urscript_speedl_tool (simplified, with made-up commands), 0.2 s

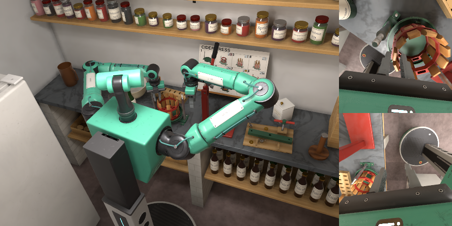R 12 981 1143, 0 100 -1, -21 -1 -98, 42. L -206 1172 1430, -1 100 1, 100 1 9, 21. Base. Camera 1341, -7 67 74, 99 11 0

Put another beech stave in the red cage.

right: speedl(in_tool([0.000, 0.000, 0.000, 0.00, 0.00, 0.00]), a=5)
right: rq_move(159)
left: speedl(in_tool([0.069, 0.069, -0.121, 0.03, -0.17, 0.84]), a=5)
left: rq_move(184)
set_base([0.000, 0.000, 0.00])
